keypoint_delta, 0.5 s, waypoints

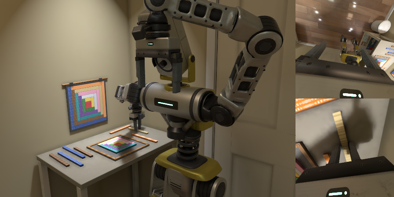R -88 606 1706, 0 100 0, 64 0 77, 30. L 23 118 660, 0 100 0, -72 0 69, 110. Base. Camera 628, -1 22 97, 100 3 0

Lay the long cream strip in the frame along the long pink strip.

R500502500520500523481500478 L500500500 B500500500
